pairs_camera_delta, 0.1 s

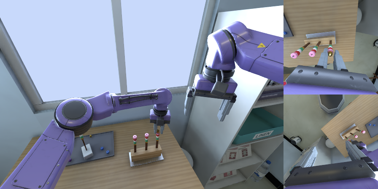R 202 61 386, 0 86 51, -97 -13 21, 94. L 89 190 626, 0 86 51, 100 4 -7, 22. Base. Camera 698, 0 -86 -51

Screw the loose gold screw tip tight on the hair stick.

R: position x=+0 y=+0 z=+0 | L: position x=+0 y=-1 z=+0 rotation rx=+0.0 ry=-30.9 rz=-18.4 | base forward=+0 left=+0 turn_left=+0.0
